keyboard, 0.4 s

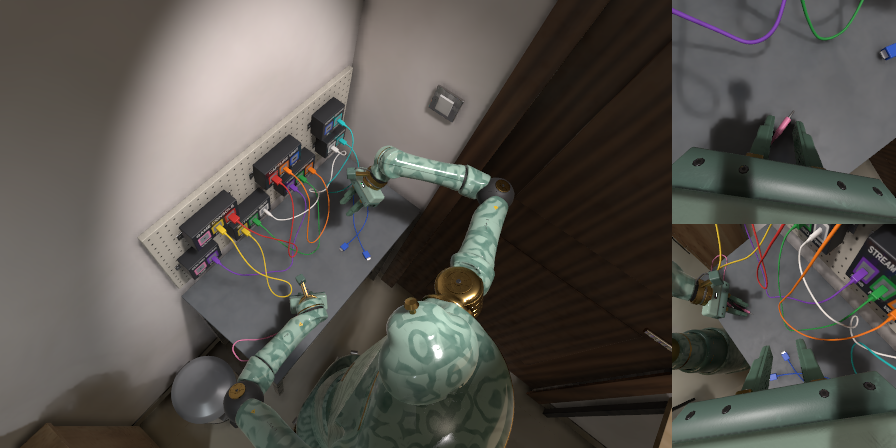R 147 1038 592, -46 86 -21, -41 0 91, 34. L 38 1279 383, -7 87 49, 99 -1 15, 27. Base. Camera 2103, 10 89 45, 99 -11 0

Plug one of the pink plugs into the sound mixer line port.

L> f12
